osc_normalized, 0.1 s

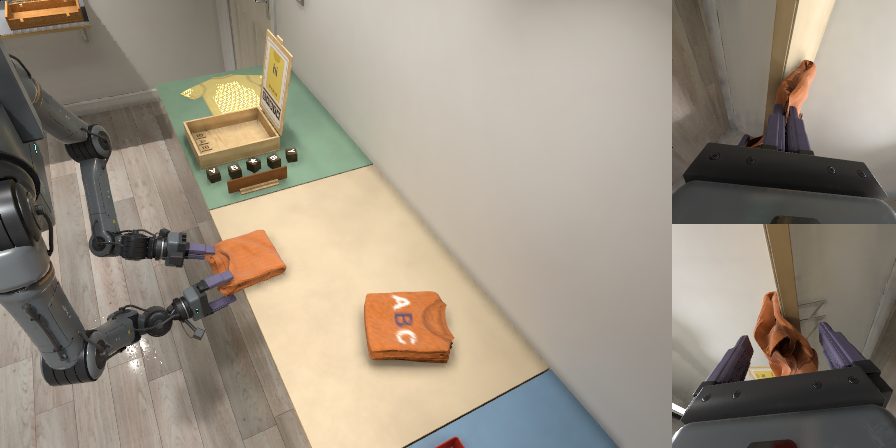R 387 -78 803, 99 11 -3, -3 0 -100, 92. L 379 51 824, 91 -30 -30, 31 -1 95, 7. Base. Camera 222 -883 1861, 38 59 -71, 87 -49 5

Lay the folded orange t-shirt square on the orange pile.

[0.002, 0.000, 0.004, 0.000, 0.000, 0.000, -0.49, 0.000, 0.000, 0.000, 0.000, 0.000, 0.000, 0.88, 0.000, 0.000, 0.000]
